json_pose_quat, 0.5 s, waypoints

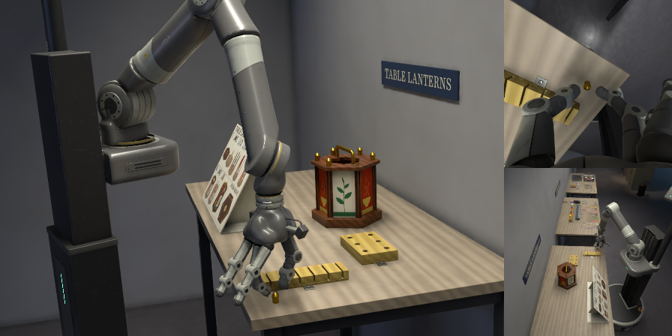R 186 -476 46, 0 0 -100, -99 -15 0, 28, tips 0 -26 176, 30 124 157, 0 25 178, -30 125 157. Base. Camera -483 -1592 614, 48 85 -23, 86 -50 -6
{"arm": {"position": [0.186, -0.476, 0.046], "rotation": [0.001, 0.760, -0.650, 0.001], "gripper": 0.028, "thumb": [0.000, -0.026, 0.176], "index": [0.030, 0.124, 0.157], "middle": [0.000, 0.025, 0.178], "ring": [-0.030, 0.125, 0.157]}, "base": [0.000, 0.000, 0.000]}

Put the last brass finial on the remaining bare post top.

{"arm": {"position": [0.186, -0.475, 0.026], "rotation": [0.001, 0.759, -0.651, 0.002], "thumb": [0.000, -0.027, 0.176], "middle": [0.000, 0.024, 0.178]}}
